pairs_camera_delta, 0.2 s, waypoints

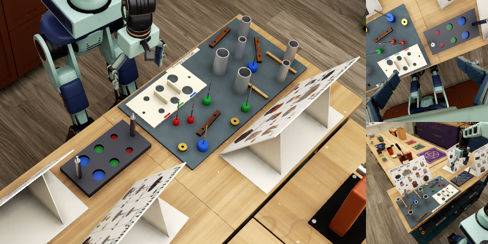R -130 -132 1672, -9 58 81, -78 46 -42, 138. Base. Camera 1539, 9 -58 -81

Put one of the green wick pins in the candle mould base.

position x=-1 y=+0 z=+0 rotation rx=+0.0 ry=+0.1 rz=+0.0 | base forward=+13 left=+16 turn_left=+0.0
